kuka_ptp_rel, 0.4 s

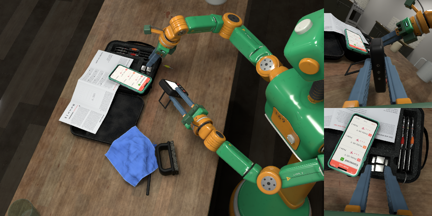R joints 59 90 -36 91 -108 89 37, 369 -493 1002, 39 -31 -87, -63 -77 -1, 24. L joints 57 -14 -67 66 -88 22 -5, 361 -302 1018, 10 -99 -7, -77 -12 63, 25. Torso joints 755. Camera 672 398 2124, -19 -51 -84, -90 44 -7

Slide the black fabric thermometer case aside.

R: PTP_REL {A1 0.31, A2 -2.63, A3 0.38, A4 -2.48, A5 -2.89, A6 1.19, A7 0.97}
R: GRIP(21.3)
L: PTP_REL {A1 -0.02, A2 -0.06, A3 0.05, A4 -0.11, A5 0.08, A6 0.04, A7 -0.15}
L: GRIP(1.0)
